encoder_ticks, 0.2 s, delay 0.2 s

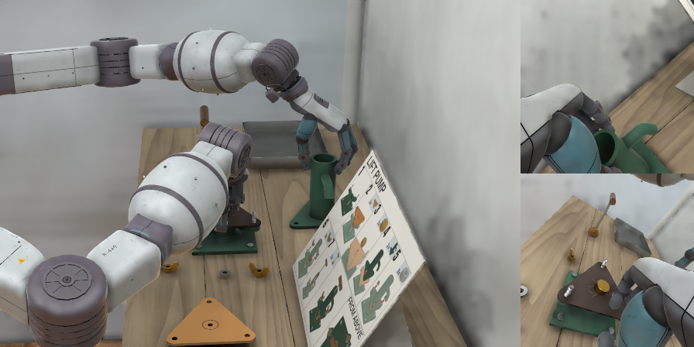R joints 108 36 -68 100 88 -65 -17, 750 14 90, 1 4 -100, 26 97 4, 23, tips 24 28 133, 25 88 135, 9 54 92. L joints 119 36 -74 77 63 -68 31, 975 178 139, 0 1 -100, -98 18 0, 48, tips 21 -23 153, 34 -90 154, 8 -91 154. Torso joints 283. Base. Camera 671 -1567 944, 8 90 -43, 100 -9 1
3274,2458,1274,3185,3046,1305,1859,23,24,28,133,25,88,135,9,54,92,3402,2457,1204,2920,2765,1275,2398,48,21,-23,153,34,-90,154,8,-91,154,283,0,0,2048

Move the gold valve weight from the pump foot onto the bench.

3282,2379,1252,3160,2994,1324,1922,23,24,28,133,25,88,135,9,54,92,3404,2455,1203,2919,2767,1270,2397,33,24,-55,146,32,-75,151,8,-75,149,283,0,0,2048
